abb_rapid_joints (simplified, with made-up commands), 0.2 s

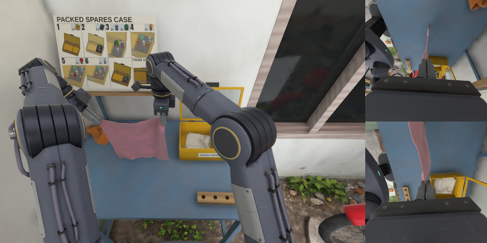R joints -42 51 -10 45 -6 95 -55, 513 77 296, 0 4 -100, 100 0 0, 2. L joints -13 39 -64 55 43 108 55, 513 338 298, 0 -48 -88, 100 -1 1, 2. Torso joints 475. Base. Head 0 41. Camera 58 2 697, 75 0 -66, 0 -100 0
T_ROB_R: MoveAbsJ [-41.9,50.9,-10.3,45.0,-6.3,94.6,-55.2], v10, fine, tool0;
T_ROB_R: g_MoveTo 1.9;
T_ROB_L: MoveAbsJ [-12.6,38.7,-64.5,54.7,42.7,108.1,54.9], v10, fine, tool0;
T_ROB_L: g_MoveTo 1.7;
Set_torso [475.3];
Set_base [0.0,0.0,0.0];
Set_head [0.1,41.4];

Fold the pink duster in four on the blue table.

T_ROB_R: MoveAbsJ [-42.5,49.5,-10.3,48.4,-6.4,92.7,-54.5], v80, fine, tool0;
T_ROB_R: g_MoveTo 0.0;
T_ROB_L: MoveAbsJ [-13.6,38.0,-64.9,57.1,41.7,107.1,53.9], v50, fine, tool0;
T_ROB_L: g_MoveTo 0.6;
Set_base [0.0,-0.2,0.0];
